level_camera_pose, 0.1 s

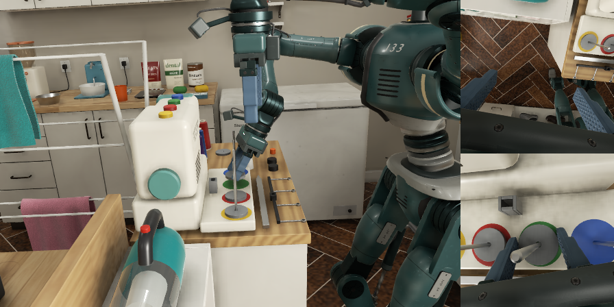R -11 411 1017, -49 87 -8, -17 0 99, 55. L 32 152 663, 0 100 0, 13 0 99, 110. Base. Camera 480, -2 33 94, 100 5 0
R497603504451587492483500599055 L508538416500600500513500599110 B500500500

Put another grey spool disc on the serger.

R497608504451587492483500599073
